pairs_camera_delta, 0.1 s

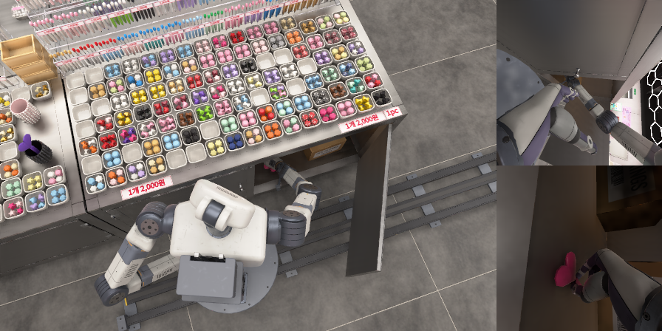R 135 -31 2028, 22 -22 95, -93 -35 14, 3, tips 16 34 124, 16 59 125, 7 45 63, -10 43 56, -22 42 50. L -87 248 1565, 91 -31 -30, -6 60 -80, 96, tips 15 12 123, 21 -106 124, 4 -106 125, -13 -107 122, -28 -104 102. Base. Camera 1992, 0 -33 -94

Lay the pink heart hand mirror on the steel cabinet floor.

R: position x=+0 y=+0 z=+0 grip=-2 thumb thumb_x=+0 thumb_y=+5 thumb_z=-1 index index_x=+1 index_y=-4 index_z=-1 ring ring_x=+0 ring_y=-1 ring_z=+0 little little_x=+0 little_y=+0 little_z=+0 | L: position x=+0 y=+0 z=+0 rotation rx=+0.0 ry=-0.1 rz=-0.1
